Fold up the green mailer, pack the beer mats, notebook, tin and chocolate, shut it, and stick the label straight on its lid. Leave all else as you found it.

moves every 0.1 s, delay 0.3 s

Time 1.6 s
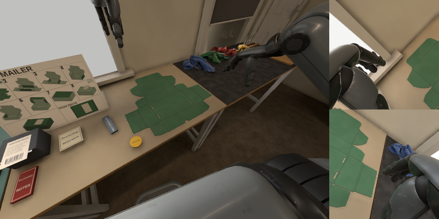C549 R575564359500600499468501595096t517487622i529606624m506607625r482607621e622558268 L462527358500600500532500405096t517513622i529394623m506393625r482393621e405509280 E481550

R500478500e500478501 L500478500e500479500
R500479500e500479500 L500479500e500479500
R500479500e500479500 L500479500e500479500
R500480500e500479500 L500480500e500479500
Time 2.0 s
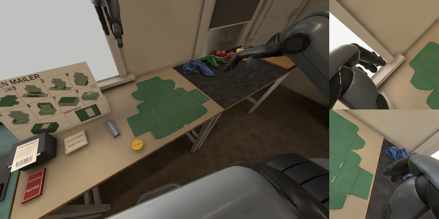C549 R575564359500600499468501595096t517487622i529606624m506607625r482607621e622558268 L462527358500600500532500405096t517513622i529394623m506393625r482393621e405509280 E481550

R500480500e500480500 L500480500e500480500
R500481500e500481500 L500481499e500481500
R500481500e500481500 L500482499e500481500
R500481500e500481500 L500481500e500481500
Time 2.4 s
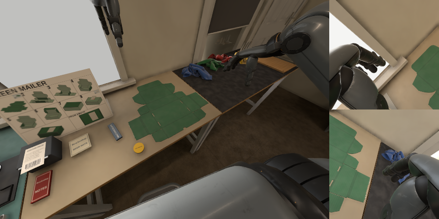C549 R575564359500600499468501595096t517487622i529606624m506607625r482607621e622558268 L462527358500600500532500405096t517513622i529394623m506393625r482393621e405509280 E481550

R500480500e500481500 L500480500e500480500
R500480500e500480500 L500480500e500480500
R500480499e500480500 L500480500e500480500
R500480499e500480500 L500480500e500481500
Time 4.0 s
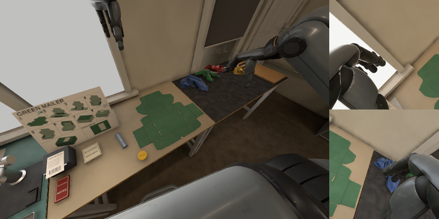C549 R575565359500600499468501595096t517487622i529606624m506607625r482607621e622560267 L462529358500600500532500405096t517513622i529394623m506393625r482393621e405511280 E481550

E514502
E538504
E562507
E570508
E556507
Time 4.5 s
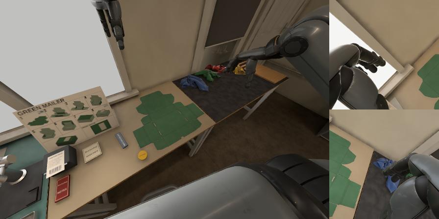C549 R581565355500600499473501596096t517487622i529606624m506607625r482607621e623560261 L469529360500600500526500404096t517513622i529394623m506393625r482393621e407511286 E485550

hold
hold
hold
hold
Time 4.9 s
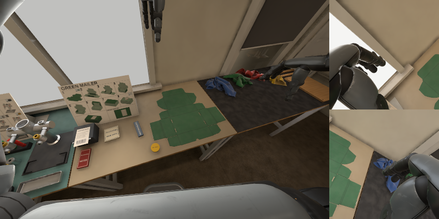C551 R607565332500600499497501600096t517487622i529606624m506607625r482607621e625559231 L499528364500600500503500400096t517513622i529394623m506393625r482393621e421510306 E498552

hold
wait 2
B500500502
B500500507
B500500515
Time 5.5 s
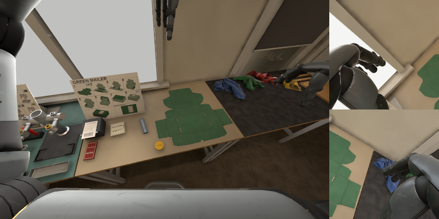C551 R610565329500600499500501600096t517487622i529606624m506607625r482607621e625559227 L502528364500600500500500400096t517513622i529394623m506393625r482393621e423510309 E500552

B500500523
R498500501 B500500530
L498500500 B500500537
L498500500 B500500543
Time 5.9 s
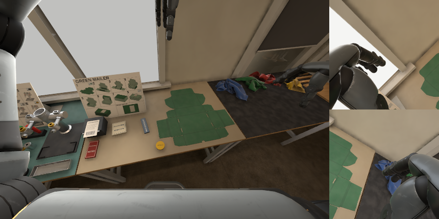C551 R610565329500600499500501600096t517487622i529606624m506607625r482607621e625559227 L502528364500600500500500400096t517513622i529394623m506393625r482393621e423510309 E500552

R499499500 B500500548
B500500553
L499500500 B500500559
B500500564
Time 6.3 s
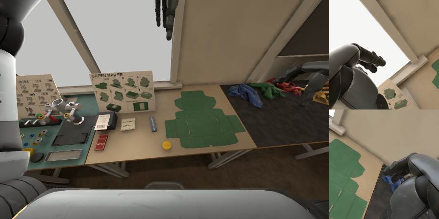C551 R609565329500600499500501600096t517487622i529606624m506607625r482607621e625559225 L502528364500600500500500400096t517513622i529394623m506393625r482393621e425510310 E500552

B500500569
R498500500 B500500573
B500500577
R499499500 L499499499 B500500579
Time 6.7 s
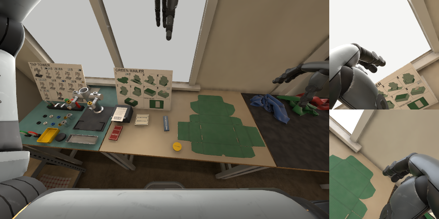C551 R609565329500600499500501600096t517487622i529606624m506607625r482607621e625559224 L502528364500600500500500400096t517513622i529394623m506393625r482393621e425510311 E500552

B500500581
B500500583
L499500500 B500500584
B500500584
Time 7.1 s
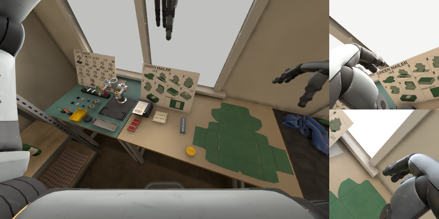C551 R609565329500600499500501600096t517487622i529606624m506607625r482607621e625559227 L502528364500600500500500400096t517513622i529394623m506393625r482393621e423510308 E500552

B500500584
B500500583
B500500582
B500500579
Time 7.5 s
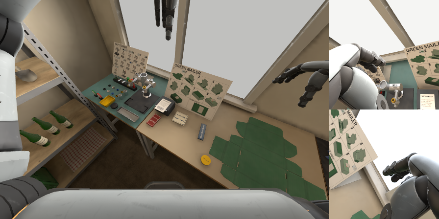C551 R609565329500600499500501600096t517487622i529606623m506607625r482607621e625559227 L502528364500600500500500400096t517513622i529394623m506393625r482393621e423510308 E500552

B500500576
B500500573
B500500569
B500500564
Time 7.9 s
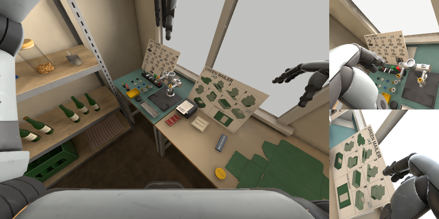C551 R609565329500600499500501600096t517487622i529606623m506607625r482607621e625559224 L502528364500600500500500400096t517513622i529394623m506393625r482393621e425510311 E500552

B500500559
L501499499 B500500554
R501500499 B500500548
L501500499 B500500541
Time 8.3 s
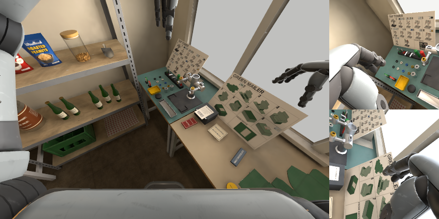C551 R609565329500600499500501600096t517487622i529606623m506607625r482607621e625559227 L502528364500600500500500400096t517513622i529394623m506393625r482393621e423510308 E500552

B500500534
B500500528
R501500499 B500500522
L501500500 B500500515
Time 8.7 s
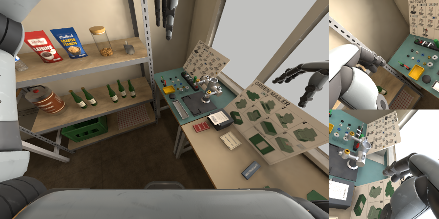C551 R609565329500600499500501600096t517487622i529606623m506607625r482607621e625559227 L502528364500600500500500400096t517513622i529394623m506393625r482393621e423510309 E500552

R501500499 L502500500 B500500507
B497500501
L501499499 B488500499
B477500499
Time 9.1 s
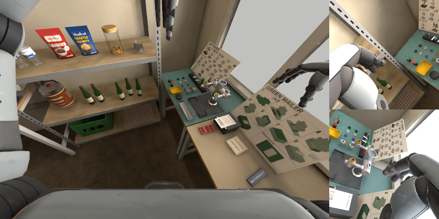C551 R610565329500600499500501600096t517487622i529606623m506607625r482607621e625559227 L502528364500600500500500400096t517513622i529394623m506393625r482393621e424510309 E500552

B466500499
B457500499
B448500499
B441500500
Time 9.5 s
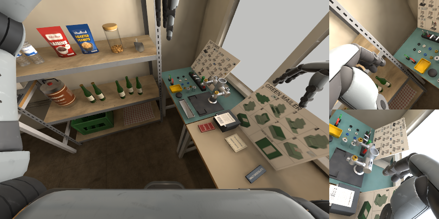C551 R610565329500600499500501600096t517487622i529606623m506607625r482607621e625559229 L502528364500600500500500400096t517513622i529394623m506393625r482393621e423510310 E500552

B437500500
B436500500
B435500500
B437500500
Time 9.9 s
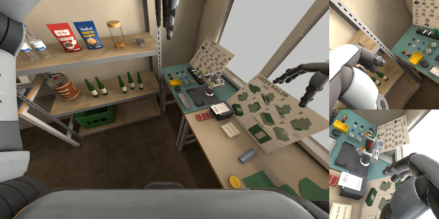C551 R610565329500600499500501600096t517487622i529606623m506607625r482607621e625559227 L502528364500600500500500400096t517513622i529394623m506393625r482393621e423510308 E500552

B442500499
B448500499
B456500500
B465500500
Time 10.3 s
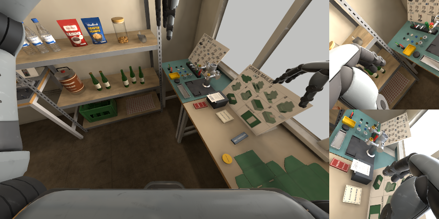C551 R610564329500600499500501600096t517487622i529606623m506607625r482607621e625559228 L502528364500600500500500400096t517513622i529394623m506393625r482393621e423510310 E500552

B475500500
B487500500
B496500498
B500500493
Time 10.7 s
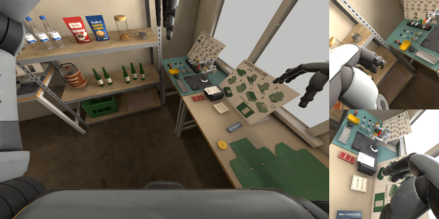C551 R610564329500600500500500600096t517487622i529606623m506607625r482607621e625560229 L502528364500600500500500400096t517513622i529394623m506393625r482393621e423510311 E500552

B501500485
B501500475
R501499496 L502499497 B500500466
B500500459
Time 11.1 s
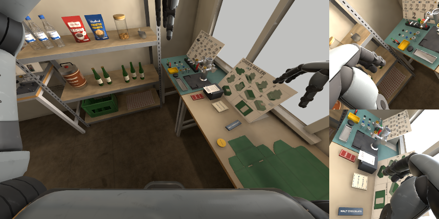C551 R610565329500600499500501600096t517487622i529606623m506607625r482607621e625559226 L502528364500600500500500400096t517513622i529394623m506393625r482393621e424510308 E500552

R502500498 B500500453
L501500501 B500500448
B500500442
B500500436
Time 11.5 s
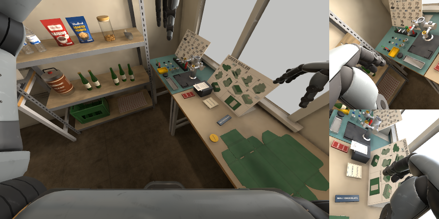C551 R610565329500600499500501600096t517487622i529606623m506607625r482607621e625560227 L502528364500600500500500400096t517513622i529394623m506393625r482393621e423510309 E500552

B500500431
L501499498 B500500426
R501500498 B500500422
B500500420
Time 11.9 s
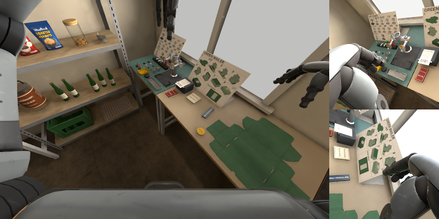C551 R610565329500600499500501600096t517487622i529606623m506607625r482607621e625560227 L503528364500600500500500400096t517513622i529394623m506393625r482393621e424510309 E500552

B500500419
B500500418
B500500417
B500500417
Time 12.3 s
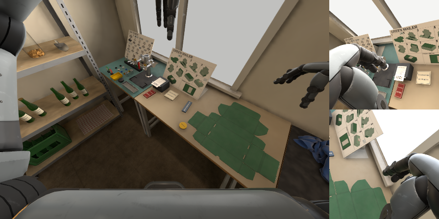C551 R610565329500600499500501600096t517487622i529606623m506607625r482607621e625560231 L503528364500600500500500400096t517513622i529394623m506393625r482393621e421510306 E500552

B500500419
B500500422
B500500425
B500500428
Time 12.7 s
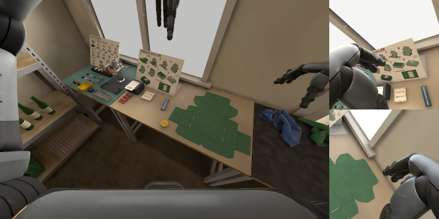C551 R610565329500600499500501600096t517487622i529606623m506607625r482607621e625560227 L503528364500600500500500400096t517513622i529394623m506393625r482393621e424510309 E500552

R499499500 B500500433
B500500438
B500500445
B500500451
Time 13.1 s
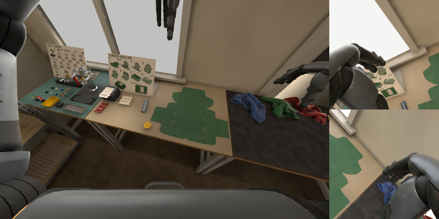C551 R610565329500600499500501600096t517487622i529606623m506607625r482607621e625560227 L503528364500600500500500400096t517513622i529394623m506393625r482393621e424510309 E500552

B500500458
R498500501 L498500500 B500500465
B500500473
B500500481
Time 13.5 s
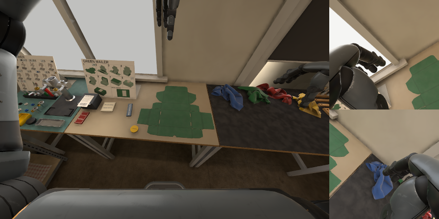C551 R610565329499600499500501600096t517487622i529606623m506607625r482607621e625560227 L503528364500600500500500400096t517513622i529394623m506393625r482393621e424510309 E500552

B500500489
R498499501 L498500500
hold
R499500500
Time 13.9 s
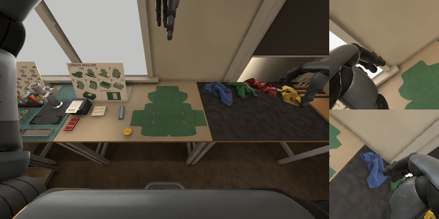C551 R610565329500600499500501600096t517487622i529606623m506607625r482607621e625560227 L502528364500600500500500400096t517513622i529394623m506393625r482393621e423510309 E500552

hold
hold
hold
L501500499
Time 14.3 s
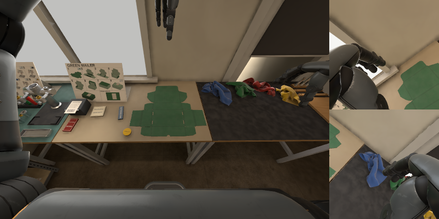C551 R610565329500600499500501600096t517487622i529606623m506607625r482607621e625560227 L502528364500600500500500400096t517513622i529394623m506393625r482393621e424510309 E500552

L503503498499501498500
L508506495497502494500
L513509492494503491500
L518511489492504487500e496511504
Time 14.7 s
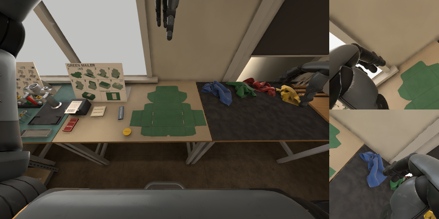C551 R610565329500600499500501600096t517487622i529606623m506607625r482607621e625560227 L503529364501600499499499400096t517513622i529394623m506393625r482393621e423511309 E500552

L522513485490504483500e493514504
L525511480488504480500e492519505
L528508474484504476500e491522505
L529504471480503473500e491525505
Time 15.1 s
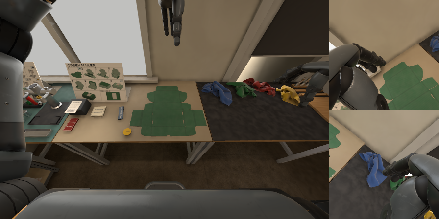C551 R610565329500600499500501600096t517487622i529606623m506607625r482607621e625560227 L513534357523596485492487401096t517513622i529394623m506393625r482393621e421516311 E500552

L528496468477501470500e489528504
L526488466473500467500e487533503
L521479467468498465500e488536502
L515471471462497464500e488539500
